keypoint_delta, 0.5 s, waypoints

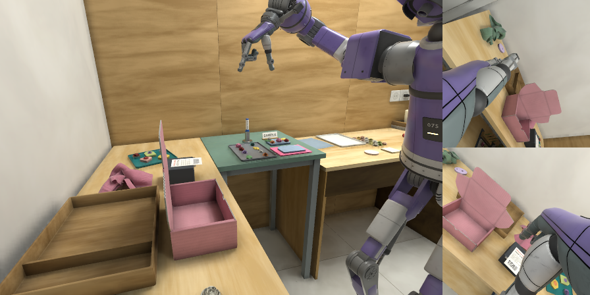R 113 -18 783, 0 100 0, -92 0 -39, 72, tips 15 -12 123, 15 106 124, 6 43 75, -10 40 66. L 341 169 215, -51 -18 84, 84 -32 44, 30, tips 55 -104 75, 27 -143 97, 4 -154 102, -18 -145 97. Base. Camera 387, -1 30 95, 100 4 0

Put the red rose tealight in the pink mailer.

R477521530491501492509501509t500510501i500491501m500500501r500500500 L500500499504498503496501499i500500499m500500500r500500500
